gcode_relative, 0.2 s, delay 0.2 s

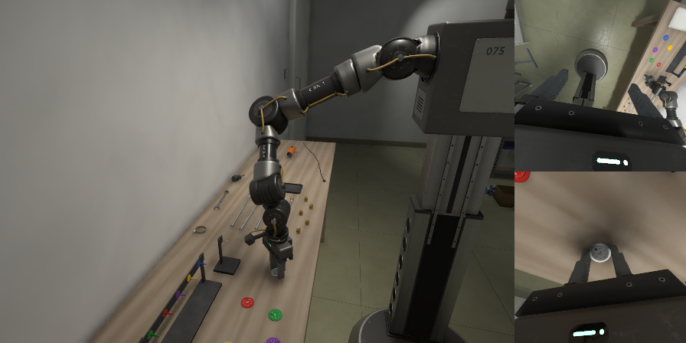R 267 -543 12, 0 0 -100, -74 -67 0, 38. L 455 -48 632, 0 0 -100, 0 -100 0, 110. Camera 987 -377 675, -88 -27 -40, -28 96 -3

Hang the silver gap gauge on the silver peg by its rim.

T1 G91 G1 X-0.9 Y-0.4 Z8.2 A0.0 B0.0 C0.0 S34.6
